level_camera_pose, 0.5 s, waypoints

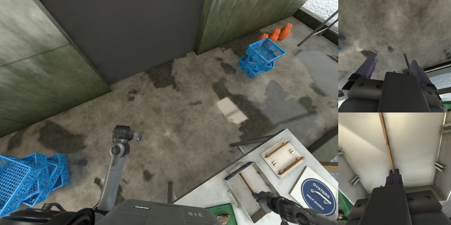R 541 847 -228, 0 100 0, 88 0 47, 3. L -230 761 112, 0 100 0, 100 0 -10, 94. Base. Camera 870, 0 93 37, 100 0 0
R635712193500600500588500547003 L442690278500600500600500490094 B500500500

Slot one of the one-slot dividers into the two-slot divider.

R635712193500600500588500547022
